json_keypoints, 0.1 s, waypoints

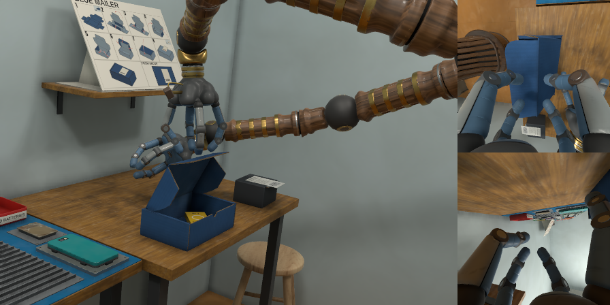R 949 51 923, 30 88 -36, -52 47 72, 30, tips 0 -25 179, 127 0 170, 0 25 179, -25 0 179. L 748 77 1039, -15 0 -99, 69 71 -11, 64, tips 0 42 179, 42 0 179, 0 -42 179, -42 0 179. Base. Camera 54 1140 1309, 47 -85 -21, -86 -50 11
{"right": {"points": [913.1, -54.8, 966.0, 962.1, 39.5, 905.0, 936.2, 62.9, 940.8], "thumb": [0.0, -25.0, 179.1], "index": [127.1, -0.3, 170.2], "middle": [-0.1, 24.6, 178.8], "ring": [-24.7, -0.2, 179.0]}, "left": {"points": [766.6, 77.4, 1157.3, 777.6, 107.1, 1034.1, 719.2, 47.3, 1043.2], "thumb": [0.0, 41.6, 178.9], "index": [41.6, -0.1, 179.0], "middle": [0.2, -42.1, 178.9], "ring": [-42.2, 0.2, 178.9]}, "base": [0.0, 0.0, 0.000]}

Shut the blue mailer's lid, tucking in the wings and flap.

{"right": {"points": [909.3, -55.5, 966.8, 958.1, 39.1, 905.9, 932.0, 62.4, 941.9], "thumb": [0.0, -25.0, 179.2], "index": [134.8, -0.3, 164.7], "middle": [-0.2, 24.9, 179.0], "ring": [-24.6, -0.4, 178.9]}, "left": {"points": [762.2, 76.7, 1150.9, 777.4, 106.7, 1028.2, 718.7, 46.9, 1035.2], "thumb": [0.0, 40.7, 178.9], "index": [41.9, -0.1, 179.0], "middle": [-0.6, -41.9, 178.6], "ring": [-43.0, -0.8, 178.0]}, "base": [-0.1, 0.1, 0.000]}
